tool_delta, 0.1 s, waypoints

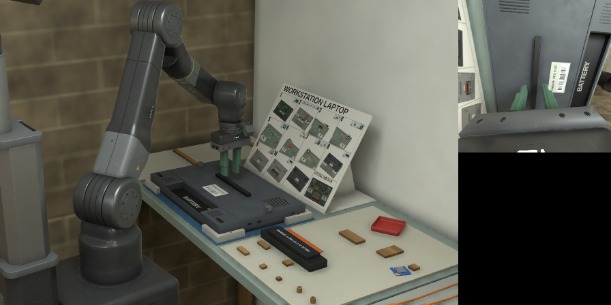R 9 743 1895, 0 100 0, -77 0 -63, 30. Base. Camera 827, 0 34 94, 100 -1 0

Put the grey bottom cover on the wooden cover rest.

R511502504500500514500 B500500500
